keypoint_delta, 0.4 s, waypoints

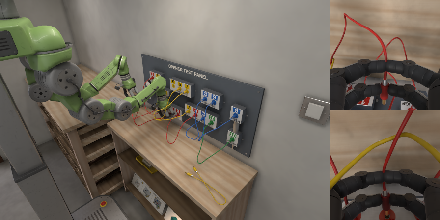R -28 698 1077, 13 99 10, -63 0 78, 0, tips 18 -6 130, 18 4 129, -18 12 129, -18 -11 129. L -234 589 1136, 18 98 2, -65 11 75, 0, tips 19 6 130, 18 -4 130, -18 -11 129, -18 11 129. Base. Camera 805, -3 51 86, 100 6 0

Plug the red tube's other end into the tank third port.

R508499507500500500500500500t500509494i500486490m500486492r500514491 L499500500t500491493i500515489m500514491r500485491 B500500500
